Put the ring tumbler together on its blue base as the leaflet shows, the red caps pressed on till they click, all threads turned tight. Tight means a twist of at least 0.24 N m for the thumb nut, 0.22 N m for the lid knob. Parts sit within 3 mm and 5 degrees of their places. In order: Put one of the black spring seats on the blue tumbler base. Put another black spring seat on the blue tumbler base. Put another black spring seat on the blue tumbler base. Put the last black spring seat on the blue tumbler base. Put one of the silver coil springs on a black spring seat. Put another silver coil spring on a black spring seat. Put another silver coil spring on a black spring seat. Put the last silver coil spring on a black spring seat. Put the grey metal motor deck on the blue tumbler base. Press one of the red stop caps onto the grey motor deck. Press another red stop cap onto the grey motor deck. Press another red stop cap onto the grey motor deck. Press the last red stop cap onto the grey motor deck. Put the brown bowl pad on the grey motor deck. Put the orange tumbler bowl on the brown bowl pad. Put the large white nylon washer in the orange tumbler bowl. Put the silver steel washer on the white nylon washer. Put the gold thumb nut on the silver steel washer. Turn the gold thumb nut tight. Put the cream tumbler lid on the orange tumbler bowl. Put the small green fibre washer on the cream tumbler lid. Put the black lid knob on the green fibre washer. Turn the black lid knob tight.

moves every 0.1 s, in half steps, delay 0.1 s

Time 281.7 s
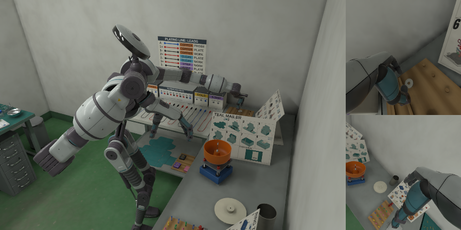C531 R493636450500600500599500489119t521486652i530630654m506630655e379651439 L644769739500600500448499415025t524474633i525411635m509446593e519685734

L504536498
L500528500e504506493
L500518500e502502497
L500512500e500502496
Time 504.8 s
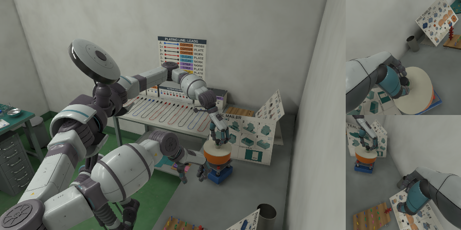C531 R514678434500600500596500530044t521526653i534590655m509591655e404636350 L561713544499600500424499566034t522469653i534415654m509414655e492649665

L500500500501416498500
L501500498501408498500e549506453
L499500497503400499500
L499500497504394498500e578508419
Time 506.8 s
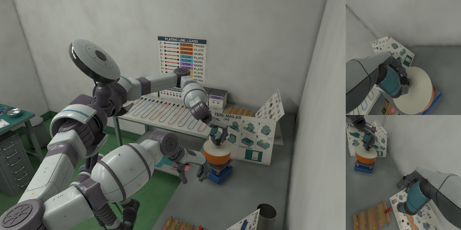C531 R514678434500600500595500530044t521526653i534590655m509591655e404636350 L560713544500600500409500459023t522464652i534420654m509421654e510653646

L502500501499568502500t502477493i498511497m499510496
L502500501497590501500t502480495i498509498m499509497e431488577
L501500503497600501500t502477493i498510497m499510496
L501500503497598501500t502475492i498512496m500511496
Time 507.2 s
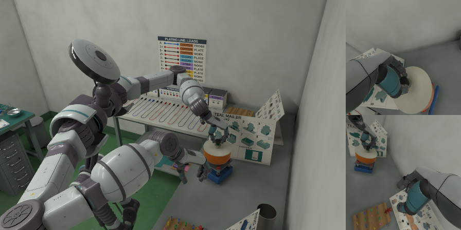C531 R514678434500600500595500530044t521526653i534590655m509591655e403636350 L560713544499600501400499508024t522464653i533420654m508420654e499651658

L502500501496588500500e449490546
L502500501496580500500e465480532
L502498501497576501500t502476493i499512497m500510496
L502498501497574501500
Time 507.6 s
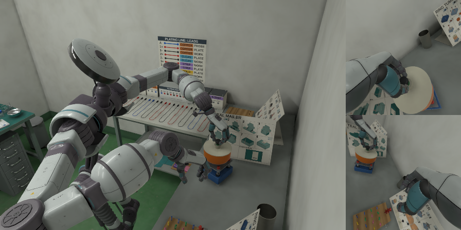C531 R514678434500600500596500530044t521526653i534590655m509591655e404636350 L560713544500600501423499564023t522464653i533420654m509420654e491648665

L502498501496572502500
L500500500498570503500t501478493i498511497
L501500498499570502500t501480494i498510497m500509496
L501498498499572502500t501481494
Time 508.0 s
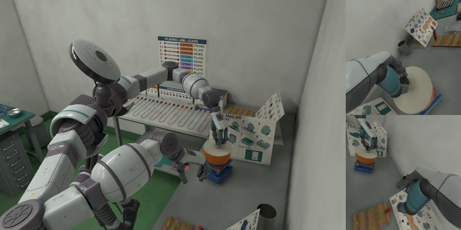C531 R514678434500600500596500530044t521526653i534590655m509591655e404636350 L561713544500600500463500593023t521464653i534420655m509420654e493649664

L501500498499576502500m500509497
L501500498501586503500t501482495
L501500498501594503500
L499500497501600503500e566512426
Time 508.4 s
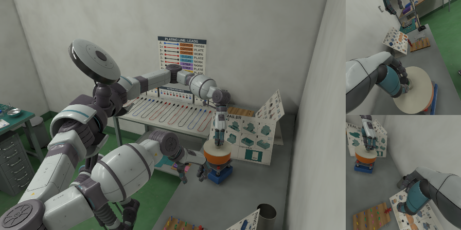C531 R514678434500600499596500530044t521526653i534590655m509591655e404636350 L561713544500600500519500598024t521464653i534420654m509420654e502653655

L499500497501594503500i498510497
L499498497502560501500
L498498499503524502500
hold
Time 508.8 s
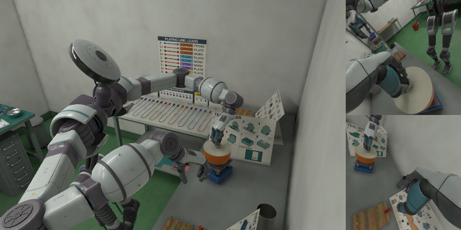C531 R514678434500600500595500530044t521526653i534590655m509591655e404636350 L561713544500600499566501575024t522464653i534420654m509420654e510655645

L498498499502500501500t500485496i499508498m500507497
Lt500491498i499504499m500504499
L498498499500496500500t500497500i500501500m500501500
L498500499500490500500t500500499i500499500m500499500
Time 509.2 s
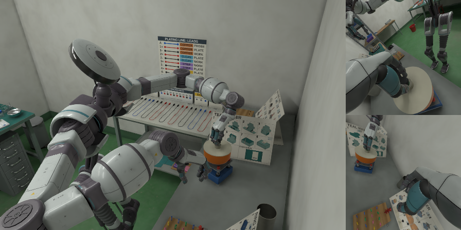C531 R514678434500600500595500530044t521526653i534590655m509591655e404636350 L561713544500600500566501575025t521465653i534420655m509420655e510655645

L500500500500476500500t500500499
L500500500502460501500t500500499i500499500m500499500e476492530
L499500502502432501500i500499500m500499500
L499500502500410500500t501502500i500496500m500496500
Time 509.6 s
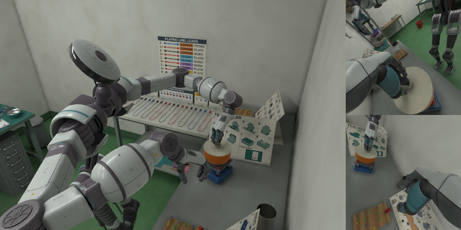C531 R514678434500600500595500530044t521526653i534590655m509591655e403636350 L561713544499600501549500587028t521467653i534418655m509419655e506653651

L496502502498406499500t501503501e437484569
L496498502498412496500
L497496501498420496500t500502500m500498500
L498500499498426499500m500499500
